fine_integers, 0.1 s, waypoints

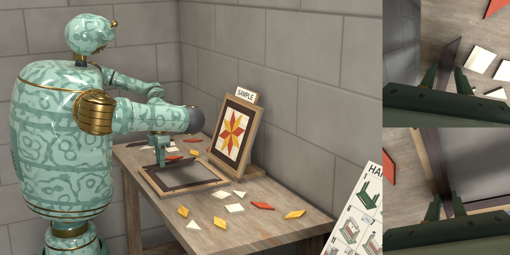R 372 99 840, 0 0 -100, 0 -100 0, 24. L 479 440 821, 1 0 -100, -6 -100 0, 38. Base. Camera -174 -1552 1512, 36 88 -30, 92 -39 -3
37155,9902,83981,31368,41,-43,2440,47863,44004,82051,31355,-1002,122,3840,0,0,0

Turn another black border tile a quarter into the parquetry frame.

37786,9906,83416,31388,256,-33,40,47763,44015,81689,31352,-1046,135,3840,-1,-10,-2
